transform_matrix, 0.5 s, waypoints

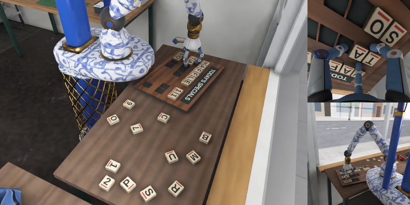R 360 253 32, -1 0 -100, 18 98 0, 62, tips 0 -39 147, 34 20 147, -33 19 147. Base. Camera 658 -837 777, -31 65 -69, 90 43 0
matrix: -0.983 0.184 -0.011 0.360 0.184 0.983 0.005 0.253 0.011 0.003 -1.000 0.032; gripper: 0.062; thumb: 0.000 -0.039 0.147; index: 0.034 0.020 0.147; middle: -0.033 0.019 0.147
base: 0.000 0.000 0.000

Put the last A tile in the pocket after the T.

matrix: -0.983 0.184 -0.015 0.360 0.184 0.983 -0.012 0.253 0.012 -0.015 -1.000 0.029; gripper: 0.063; middle: -0.035 0.020 0.147
